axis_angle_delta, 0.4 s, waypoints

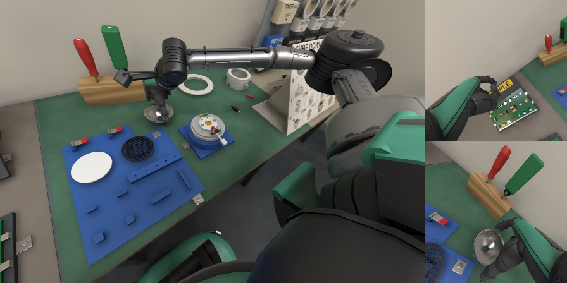R 564 -180 835, 0 0 -100, 100 0 0, 96, tips 15 -12 123, 24 106 124, 7 106 125, -10 40 66, -21 39 59. L 540 265 1102, 0 0 -100, -100 0 0, 0, tips 33 -78 95, 28 -109 121, 5 -40 64, -10 -38 59, -22 -37 55. Base. Head -37 41. Camera 170 -51 1186, 43 -45 -78, -58 -80 15

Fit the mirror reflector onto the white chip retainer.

right position: 0.2 0.0 -1.4; thumb: 0.0 0.0 0.0; index: 0.0 0.0 0.0; middle: 0.0 0.0 0.0; ring: 0.0 0.0 0.0; little: 0.0 0.0 0.0
left position: 0.0 0.0 0.0; thumb: 0.0 0.0 0.0; index: 0.0 0.0 0.0; middle: 0.0 0.0 0.0; ring: 0.0 0.1 0.0; little: 0.1 0.0 0.0
base: 0.0 0.0 0.0
head: 0.1 0.0
